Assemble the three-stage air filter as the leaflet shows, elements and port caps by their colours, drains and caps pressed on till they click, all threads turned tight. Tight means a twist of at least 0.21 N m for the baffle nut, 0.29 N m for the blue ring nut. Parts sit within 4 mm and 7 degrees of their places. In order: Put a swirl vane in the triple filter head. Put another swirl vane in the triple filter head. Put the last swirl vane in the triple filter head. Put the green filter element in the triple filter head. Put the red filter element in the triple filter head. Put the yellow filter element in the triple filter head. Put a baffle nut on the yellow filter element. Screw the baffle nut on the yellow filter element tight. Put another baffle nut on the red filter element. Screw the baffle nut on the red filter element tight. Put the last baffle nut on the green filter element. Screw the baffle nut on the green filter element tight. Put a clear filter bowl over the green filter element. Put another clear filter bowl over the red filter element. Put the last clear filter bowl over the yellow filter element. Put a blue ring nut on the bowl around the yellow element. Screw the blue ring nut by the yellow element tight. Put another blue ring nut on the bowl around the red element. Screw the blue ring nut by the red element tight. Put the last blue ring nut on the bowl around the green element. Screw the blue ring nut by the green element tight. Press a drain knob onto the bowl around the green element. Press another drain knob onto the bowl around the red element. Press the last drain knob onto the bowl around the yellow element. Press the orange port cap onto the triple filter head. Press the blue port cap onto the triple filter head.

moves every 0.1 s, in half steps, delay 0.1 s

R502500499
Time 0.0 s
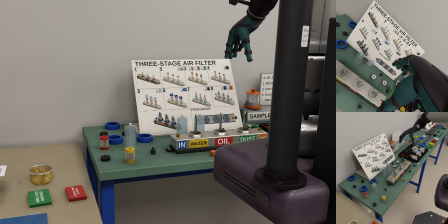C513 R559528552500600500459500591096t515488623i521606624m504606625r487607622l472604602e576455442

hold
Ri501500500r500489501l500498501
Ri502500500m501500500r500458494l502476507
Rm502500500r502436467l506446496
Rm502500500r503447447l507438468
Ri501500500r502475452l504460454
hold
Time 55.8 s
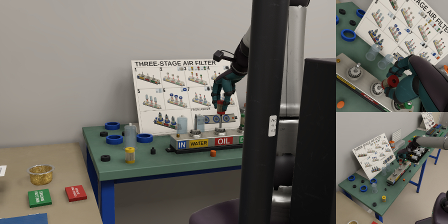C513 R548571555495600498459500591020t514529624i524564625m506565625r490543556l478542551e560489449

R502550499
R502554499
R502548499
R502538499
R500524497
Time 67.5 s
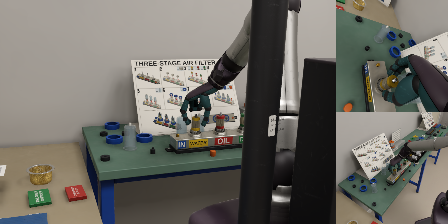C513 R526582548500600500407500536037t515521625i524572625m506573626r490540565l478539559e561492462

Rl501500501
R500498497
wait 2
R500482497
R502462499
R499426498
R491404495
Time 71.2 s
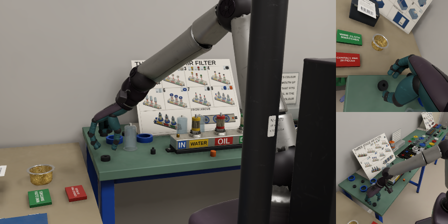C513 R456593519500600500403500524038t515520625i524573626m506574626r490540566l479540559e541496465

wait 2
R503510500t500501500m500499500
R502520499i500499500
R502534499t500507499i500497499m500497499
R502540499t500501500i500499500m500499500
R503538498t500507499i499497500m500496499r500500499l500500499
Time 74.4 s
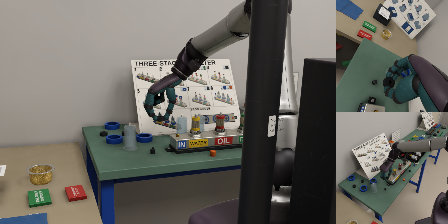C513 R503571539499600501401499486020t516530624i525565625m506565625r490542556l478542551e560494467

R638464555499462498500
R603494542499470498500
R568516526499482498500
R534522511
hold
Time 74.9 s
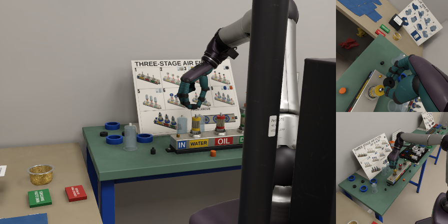C513 R525568548500600500406500466020t516530624i525565625m506565625r490542556l478542551e565498476

hold
hold
hold
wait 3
Ri497488496r500501499
hold
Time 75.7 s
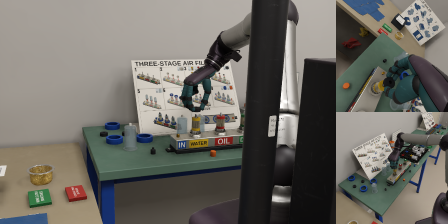C513 R526569548500600500406500466020t516530624i524565625m506565625r490542556l478542551e565499476

hold
R499502498
R499506498
R500512500
R502512499
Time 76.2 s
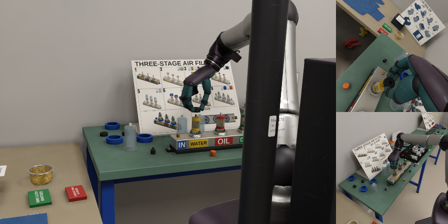C513 R526570548500600500406500466020t516530624i523565625m506565625r490543556l478542551e565499477

R502512499
R502512499
R502512499
R502512499
R502512499
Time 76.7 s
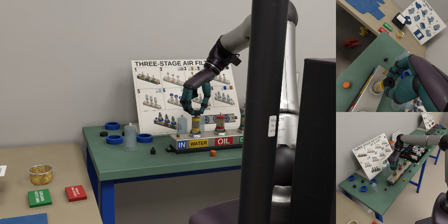C513 R526573548500600500406500466020t516530624i523565625m506565624r490543556l478542551e565499477

hold
R502506499
hold
hold
R502500499500522500500
R502500499500548500500
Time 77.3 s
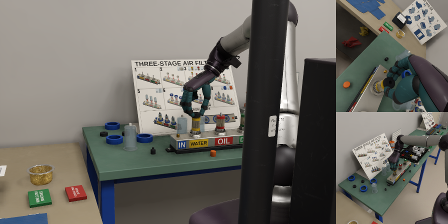C513 R526574548500600500406500466020t516530624i523565625m506565624r490543556l478542551e565499477

R503500498500588500500
R503500498502618499500
R503500498502638499500
R503500498503644500500
R505500496503634500500
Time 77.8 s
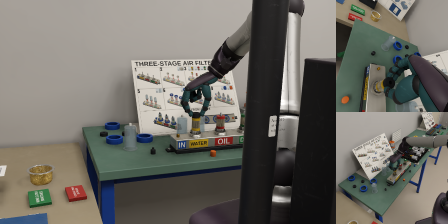C513 R526574548501600499405501532020t516529624i523564625m506564624r490543556l478542551e562491458

R505500496503620500500
R505502496503606500500
R503502498503596500500
R502500496503588500500e479496460
R502500496501584502500
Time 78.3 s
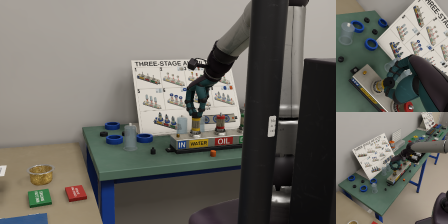C513 R526574548500600499457501590020t516530624i523565625m506565624r490543556l478542551e558488444

R502500496500584500500e472500484
R502502496500588500500
R502500496500592497500
R502500496500606497500e442508520
R502500499500622497500
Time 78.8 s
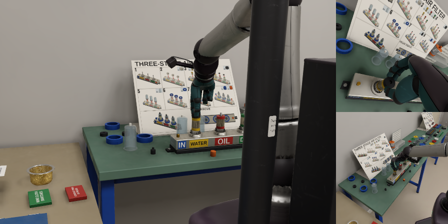C513 R526574547498600499515501599020t516530623i523565625m506565624r490543556l478542551e552489443

R502500499502636496500
R500500497501646494500
R500500497499650496500
R500500497498652497500
R500500497498652497500
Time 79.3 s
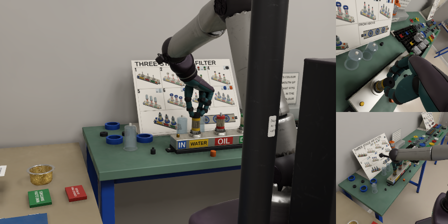C513 R526574548499600501589501546020t516530624i523565625m506565624r490543556l478542551e531496455

R500500497498652497500
R500500497497638500500
R500500497497614500500t501519494i499489497m499492498
R500500497497578500500t501509498i499495499m500496499
Rt500499500i500501500m501500500
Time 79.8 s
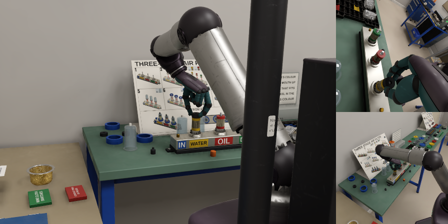C513 R526574548500600502589501455020t516529624i524564625m506565625r490543556l478542551e519509473

R503500498497512500500t500498500i499503500m501502500
R503500498498494501500t500496500i500504500m500504500
R503502498498476501500i500504500m500504500
R502502499498454501500i500502500
R502502499500424500500t500498500i500501500r500499502l500499501
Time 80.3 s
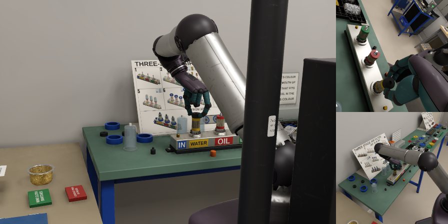C513 R526574548500600500587500452029t516525624i524569625m507569625r490543556l478542551e519509473

R502500499500392500500t500498500i500501500r500498506l501497503
R502500496500368500500m499501500r500499504l501498505
R503498498500354500500i500501500r500497504
R500498497500348500500i500501500r500499505l500500502
R500498497502346499500l500500503
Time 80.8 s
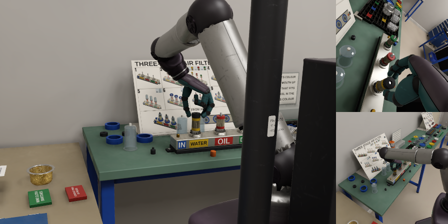C513 R526575548499600499596501527032t515523624i524570625m506570625r490540561l479539555e531496455

R499498496502350499500
R499498496503356500500r500500502l500500503
R500498497503368500500r500500501
R503498498503382500500
R504496499503396500500e558492480
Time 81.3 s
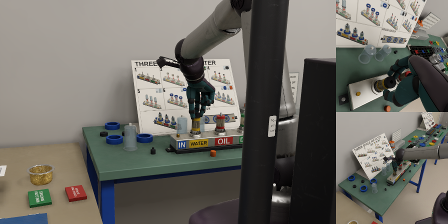C513 R526575547500600498530502595033t515523624i524571625m506571625r490540566l478539559e550489444

R506496501504408502500
R504494502504414502500e539498505
R504496502504416502500
R504496502503416500500e532502526
R504496502501410502500
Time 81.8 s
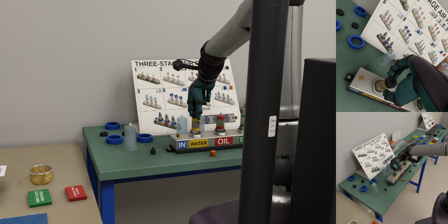C513 R526575547501600499468501595033t515523624i524571625m506571625r490540566l478539559e558488444

R502496503502402503500
R501494502501392504500
R500496503501378504500
R500496503499364506500
R501496502498354504500
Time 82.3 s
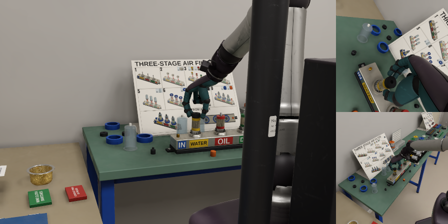C513 R526575548502600500413502550033t515523624i524571625m506571625r490540566l478539559e563491458

R503498500498352504500t500504500i500496500m500496500
R504498499498370504500
R504498499497398502500i500496500
R503498498498434501500t499498500i500496500m500496500
Ri500496500m500496500
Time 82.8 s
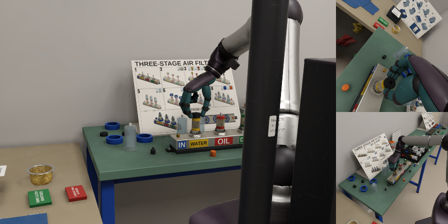C513 R526574548500600501406500465025t516526624i524567625m506567625r490540566l478539559e567500479

Ri500495500
Rt500500501i500499500m500501500
Rt501509499i499497499m500497499r500501499
Rt502518496i499493497m500493497r500500497l501500497
Rt502522493i499490497m500490496
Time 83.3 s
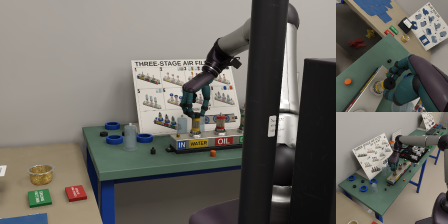C513 R526574548500600500410500456023t515527624i523564625m506565625r490540565l478539559e567501480

Ri499490497r500500497
R502498499500512500500t503528489i498485495m500486494r500500497l501501498
R502498499500532500500t503532486i497482493m499483492r500500497l501501498
R500498497500564500500t504535485i497480493m499481492r500500497l500500498
R500498497500596500500r500500497l500500498
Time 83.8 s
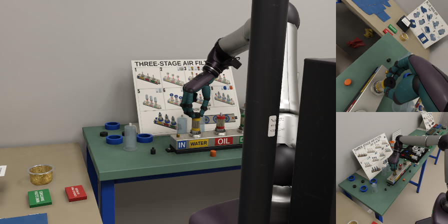C513 R526575548500600500407500464019t515530623i524563625m506564625r490540561l479540555e567499477

R500498497500620500500l500500498
R503500498500634500500t505536484r500501498l500501498
R503500498501636502500
R503500498503634500500
R503500498503626500500r499501499l500501499
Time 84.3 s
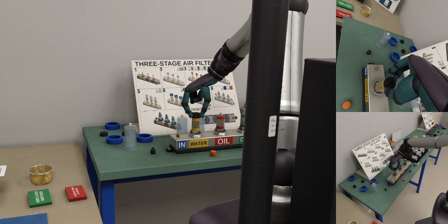C513 R526575548500600499411501545018t514529624i525562625m506563625r491541558l479541552e562490456

R505500496503614500500
R502498496503602500500
R502498496503592500500i495481492m499481491r500501499
R502500496503584500500
R502500496500580500500e477498483
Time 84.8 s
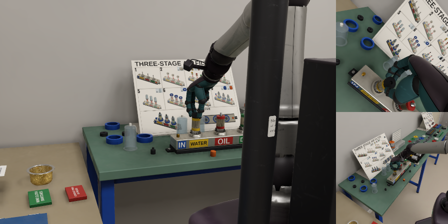C513 R526575548500600499465501594018t515530624i525563625m504563625r490542556l478542551e559488444

R502500496500582500500
R500500497499592498500
R502500499500602497500e452506520
R502500499502616496500t505534484i497478491r500501500
R502498499502628496500
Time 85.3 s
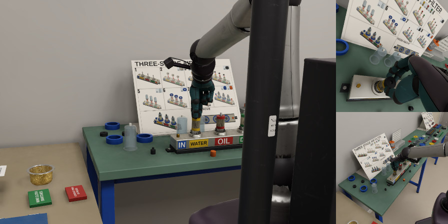C513 R526575548498600499526502597018t516530624i524564625m503563625r490542556l478542551e552489445

R502498499502638496500
R502498499500642497500
R502498499500644497500
R500498497498644497500
R500498497498642497500
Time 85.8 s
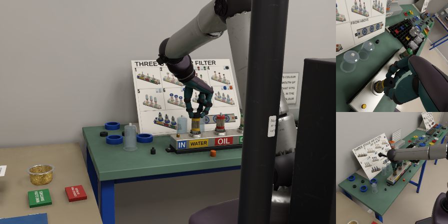C513 R526575548499600501593501536017t516529624i525562625m503561625r490543556l478542551e533496459

R500500497498640497500
R500500497499624498500t503535484
R500498497497602500500t502531487i496482493m502485492
R500498497497566500500t501513496i498492497m501494497
R500498497497532500500t500499500i500501500m499500500
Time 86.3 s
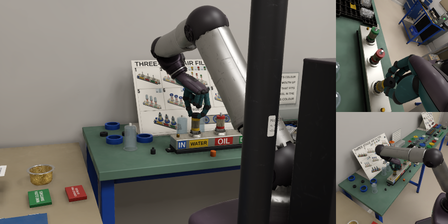C513 R526575548500600501588500453018t516529624i526562625m504562625r490543556l478542551e523508475

R502498499500506500500t501497500i500503500m499502500
R500498497500492500500t501496500i500505500m499504500
R502500499500472500500t500494500i500507500m501508500r500499502l500499501
R502500499500450500500i498506500m502507500r500498506l500498505
R502498499500416500500t499497500r500499505l500499504
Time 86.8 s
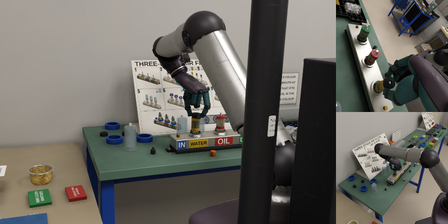C513 R526575548500600500588500453030t516523624i526569625m504568625r490542557l478541552e524507474

R503498498500386500500t499500500m502501500r500499503l500499503
R503496498500364500500r500500502l500500502
R503498498500352500500r500500502
R500498497500348500500r500500503
R500498497502346499500l501500502
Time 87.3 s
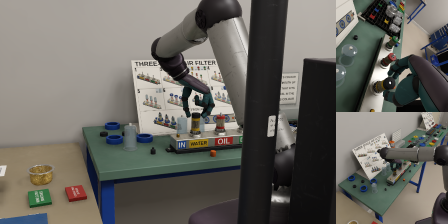C513 R526575548499600499595501532034t515522624i524571625m506571625r490541563l478540557e535495457

R500498497502352499500r500500502
R502498496503358500500
R502498496503370500500r500499501l500500501
R503498498503386500500r500499501
R503496498504400502500l500499501e550494479
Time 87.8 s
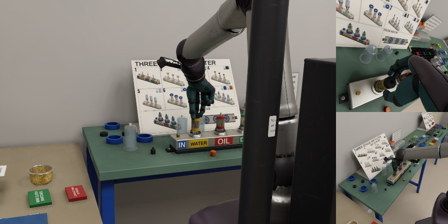C513 R526575547500600498526502596034t515522624i524571625m506571625r490541565l479540559e552489444

R503496500504410502500
R506496501504414502500e536498505
R504496502503414500500
R505496504503414500500e535502529
R502496503502406503500
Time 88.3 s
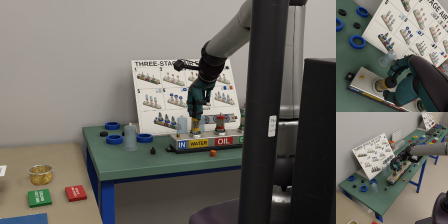C513 R526575547501600499465502594034t515522624i524571625m506571625r490540566l479539559e559488445

R502496503501398504500
R501494502501388504500
R500494503501372504500
R501496502501360504500
R501498502498352504500
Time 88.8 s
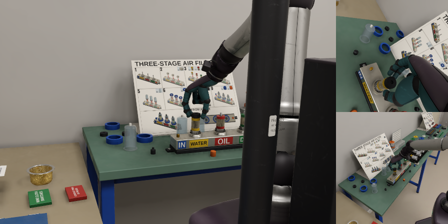C513 R526575548502600500410502544034t515522624i524571625m506571625r490540566l479539559e567492460

R503498500498356504500t500504500i500496500m500496500
R504498499498378504500
R504500499498408501500t500504500i500496500m500496500
R503500498498444501500t500504500i500495500m500496500
Rm500496500
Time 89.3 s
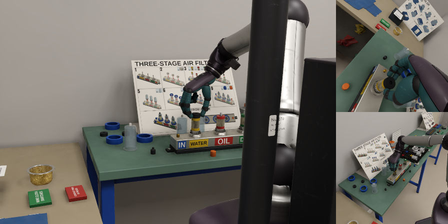C513 R526575548500600501407500462026t515526624i524567625m506567625r490540566l479539559e571501480

Rt500499500i500495500m500496500
Rt500503500i499498500m500499500
Rt501518495i498492498m500493497r500500498l500501498
Rt503533488i498486495m500487494r500500497l501500497
Rt504538483i498482493m499483492l501501497
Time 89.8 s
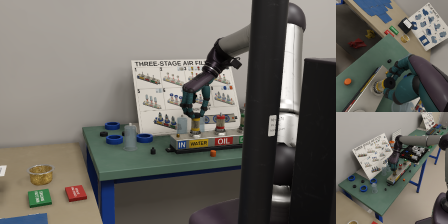C513 R526575548500600500411500455021t515528624i523564626m506564625r490540565l478539558e571502481

R502498499t504536484m499483492r500500497l501501497
Rt504537483i496481492m499481491r500500497
R500498497500512500500l500500498
R500498497500532500500r500500497l500500498
R500498497500564500500
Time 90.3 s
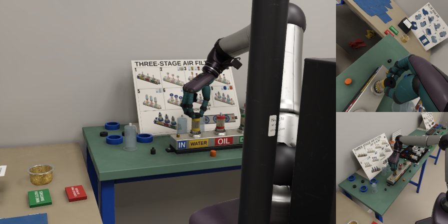C513 R526575548500600500409500458019t515530624i523564625m505563625r490540561l479540555e571501480

R500498497500596500500i498480493r500501497l500501498
R500498497500620500500
R502498499500634500500
R503500498502638499500i497481493m500482492r499501498l500501498
R503500498502634499500
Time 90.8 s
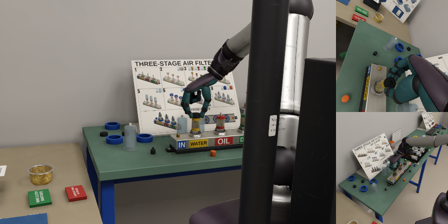C513 R526575548500600499404501527018t515530624i524563625m505563625r491541558l479541552e567492461

R503500498503626500500
R503500498503614500500r500502499
R502498496503604500500
R502498496503592500500
R502500496503584500500
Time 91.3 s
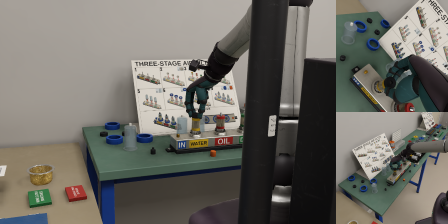C513 R526575548500600499454501589018t514530624i524563626m505564625r490543556l478542551e560488445

R500500497502580499500e475500484
R500500497500582500500
R500500497499590498500
R502500499500600497500
R502500499500612497500e447510536
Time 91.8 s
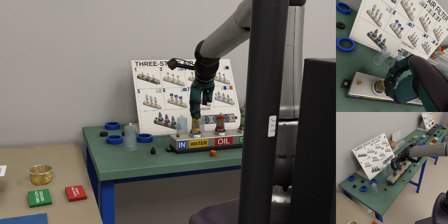C513 R526575548499600499511501599018t514530624i524564626m505564625r490543556l478542551e555489445

R503498498502626496500
R503498498502636496500
R503498498502642496500
R503498498500642497500
R502500499499642498500
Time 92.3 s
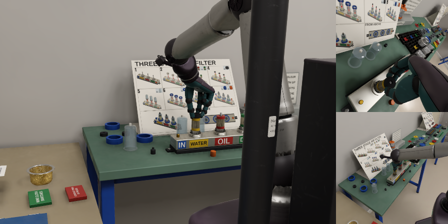C513 R526575548499600500584501555018t515530624i524563626m506563625r490543556l478542551e540493457

R502500499499642498500
R500500497499640498500
R500500497497626500500
R500498497497602500500t504533486i497482493m500483492
R502498496497568500500t502516495i499492497m500492497
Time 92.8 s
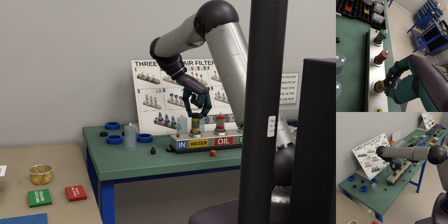C513 R526575548500600501593500464018t515530624i524563626m506563625r490543556l478542551e528505475

Rt500499500i500501500m500501500
R502500496500508500500t500498500i500503500m499503500
R502500499500492500500t499496500i499505500m500505500
R502500499501472502500t499493500i499507500m500508500r500499502l500499501
R502498499501452502500m501505500r500498506l500498505
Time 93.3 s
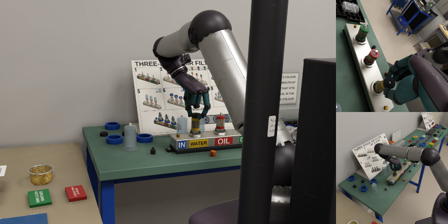C513 R526575548501600500585500448026t515526624i524567626m506567625r490543556l478542551e527507477

R502498499500420500500t500497500i500503500r500499505l500498504
R502498499500388500500r500499503l501498506
R503498498500366500500t500501500i500499500r500498504
R503496498500354500500t500501500l501500504
R503496498500348500500l500500502
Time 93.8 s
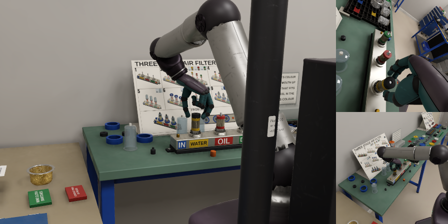C513 R526575548499600500600501510035t515522624i524571626m506571625r490540562l479539557e535497462

R500498497502346499500r500500502
R500498497502350499500l500500501
R500498497503358500500
R502498496503370500500r500501501
R503498498503384500500
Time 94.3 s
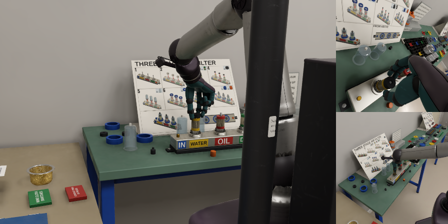C513 R526575548500600498544502590034t515522624i524571626m506571625r490540565l479539560e552489447

R503496498504398502500e549492475
R506494501504408502500
R507494502504414502500e538498503
R505496504504414502500
R504496502504414502500
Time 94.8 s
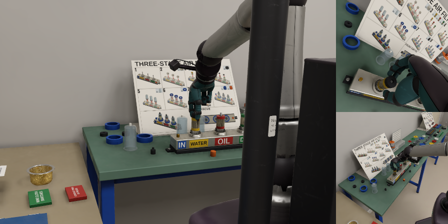C513 R526575547501600498477502597034t515522624i524571626m506571625r490540566l479539560e560488444

R502496503502408503500e536506540
R501496502502400503500
R502496503501388504500
R501496502501374504500
R500496503500360503500
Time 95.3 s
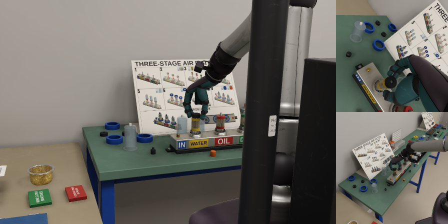C513 R526575547502600500421502562034t515522624i524571626m506571625r490540566l479539560e567490455

R501496502500352503500
R504496502498356504500t500505500i500494500m500495500
R506498501498376504500
R504498499497404502500t500505500i500494500m500495500
R504500499498440501500t500499500i500494500m500495500
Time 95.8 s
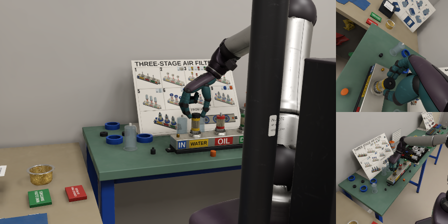C513 R526575548500600501404500473026t515526624i524566626m506567625r490540566l479539560e575501478

Rt500499500i500499500m500495500
Rm500498500
Rt501512498i499493498m500496498r500500499l500500499
Rt503526491i498485495m499489494r500500497l500500497
Rt504538484i497479492m499482491l501500497
